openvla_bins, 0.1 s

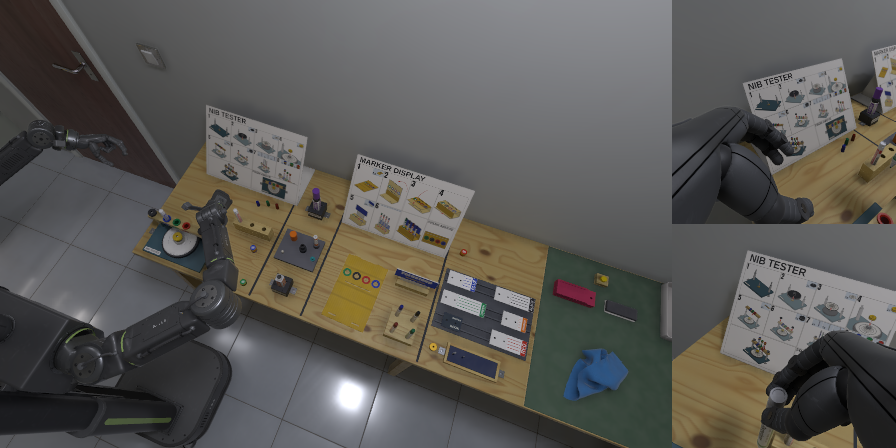R -412 -66 1294, -46 22 86, 36 -84 41, 9, tips 13 25 105, 20 46 106, 5 47 106, -8 35 49, -18 34 44. L -712 -215 1255, 52 68 52, -58 73 -36, 41, tips 13 -13 105, 20 -66 106, 5 -66 105, -9 -34 55, -18 -32 50. Base. Camera 1382, 0 -44 -90

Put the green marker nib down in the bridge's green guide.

108 127 126 128 128 128 0 128 128 128 128 128 128 128 128 128 128 128 128 128 128 128 128 128 128 128 128 128 129 128 128 128 128 128 128 128 128 128 128 128 128 128 128 128 128 128 128
